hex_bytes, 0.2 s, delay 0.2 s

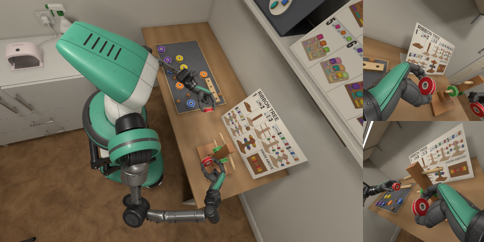R 234 807 170, -39 39 84, 92 5 40, 46, tips 15 14 124, 23 75 125, 6 76 125, -10 43 56, -22 42 51. L 248 799 464, 23 38 -90, -95 -12 -29, 47, tips 14 -14 124, 24 -76 125, 6 -76 125, -10 -42 56, -22 -42 51. Base. Camera 1783, 12 90 43, 99 -13 0

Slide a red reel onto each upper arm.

83B8EE6447C499C893AC28008008008008008008008008008008008008008008009048419877FB97A7BBA9C800800800800800800800800800800800800800800800800800800
